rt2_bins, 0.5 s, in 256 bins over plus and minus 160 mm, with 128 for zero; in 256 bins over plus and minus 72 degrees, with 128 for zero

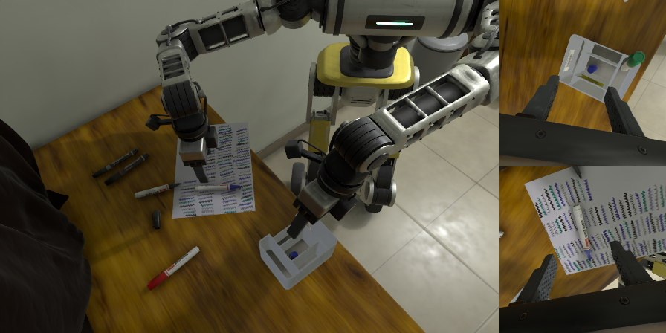R 397 -395 118, 0 3 -100, -99 -16 -1, 70. L 546 -155 183, 17 -31 -94, -75 58 -32, 60. Camera 816 -174 766, -54 -15 -83, -15 99 -7

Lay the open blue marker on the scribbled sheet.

1 128 128 128 128 128 128 93 128 128 128 128 128 128 117
